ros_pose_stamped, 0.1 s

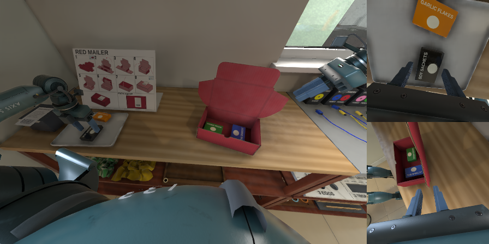R 584 -221 209, -2 55 -84, 100 -2 -4, 26. L 289 545 39, 1 -1 -100, 24 -97 1, 67. Base. Head 21 46. Camera 105 29 447, 65 24 -72, 35 -94 0
right_pose: {position: {x: 0.5843, y: -0.2206, z: 0.2089}, orientation: {x: -0.687, y: -0.668, z: -0.191, w: 0.214}}
right_gripper: {position: 0.0256}
left_pose: {position: {x: 0.2892, y: 0.5447, z: 0.0395}, orientation: {x: 0.993, y: 0.120, z: 0.003, w: 0.004}}
left_gripper: {position: 0.0674}
base: {forward: 0.0000, left: 0.0000, turn_left: 0.000}
head: {pan: 0.360, tilt: 0.800}

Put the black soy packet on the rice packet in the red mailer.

right_pose: {position: {x: 0.5840, y: -0.2212, z: 0.2088}, orientation: {x: -0.687, y: -0.668, z: -0.191, w: 0.214}}
left_pose: {position: {x: 0.2901, y: 0.5450, z: 0.0244}, orientation: {x: 0.993, y: 0.119, z: 0.005, w: 0.003}}
